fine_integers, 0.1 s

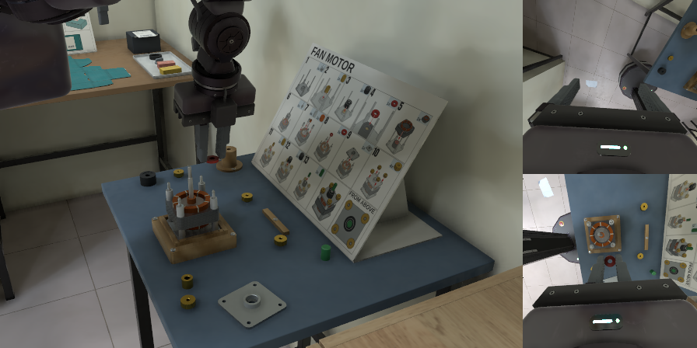R 317 -143 190, 7 24 -97, 97 -26 0, 20. L 402 424 309, 0 0 -100, 0 -100 0, 110. Base. Camera -132 -776 546, 59 67 -46, 75 -66 0
31674,-14293,18982,-23597,-18127,-2982,2028,40189,42397,30892,31409,-2,-33,11000,0,0,0

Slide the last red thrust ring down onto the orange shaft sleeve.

31244,-9980,18087,-23564,-18087,-3038,0,40181,42474,30895,31398,-4,-32,11000,-5,14,-3
